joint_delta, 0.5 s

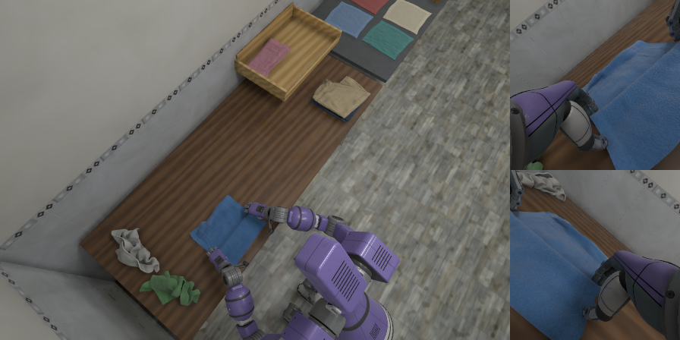R joints 49 24 -28 106 15 -71 23, 564 -125 34, 15 2 -99, 97 18 15, 51, tips 15 14 124, 21 80 125, 4 79 125, -13 78 121. L joints 49 28 -28 107 18 -69 25, 563 145 33, 15 -3 -99, -97 17 -15, 51, tips 15 -14 124, 21 -80 125, 4 -79 125, -13 -79 122. Torso joints 418. Base. Camera 311 231 1583, 24 -33 -91, -79 -62 2

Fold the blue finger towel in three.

R523493499479523472492501t500500500i500500500m500500500r500502500 L524494496480520471491499t500500500i500500500m500500500r500499500 B500500500
